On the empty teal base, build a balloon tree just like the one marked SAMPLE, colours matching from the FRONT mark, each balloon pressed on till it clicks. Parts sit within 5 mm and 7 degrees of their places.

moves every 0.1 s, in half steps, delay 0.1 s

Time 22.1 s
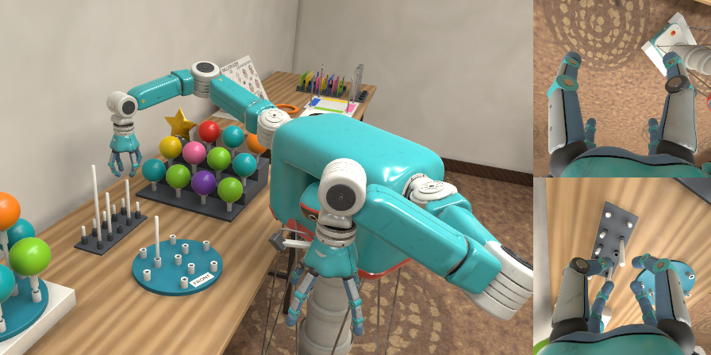C525 R402663590500600500573500432040t500473623i527500623m500526623r473500623e456598636 L531629406500600501437500578126t500573623i573500623m500427623r427500623e596607400

hold
hold
R500514500t500504500i496500500m500496500r504500500
R500530500t500505500i495500500m500495500
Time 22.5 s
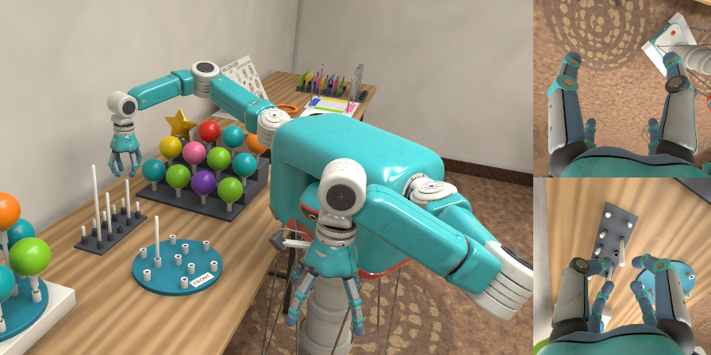C525 R401664590500600500573500432039t500474623i526500623m500526623r474500623e456598636 L532629406500600501437500578126t500573623i573500623m500427623r427500623e596607400

R502536501t500505500i495500500r504500500
R502534501t500505500i495500500m500495500r505500500
R502528501t500505500i495500500m500495500
R502520501t500505500i495500500m500495500r505500500
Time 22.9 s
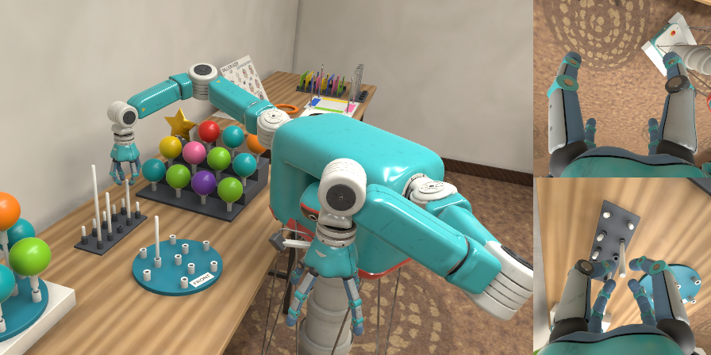C525 R401671590500600500573500432028t500480623i521500623m500521623r478500623e455600635 L531629406500600501437500578126t500573623i573500623m500427623r427500623e596607400

R502510501t500505500i494500500m500495500r505500500
Rt500505500i494500500m500495500r505500500
Rt500505500i494500500m500495500r505500500
Rt500505500i494500500m500495500r505500500
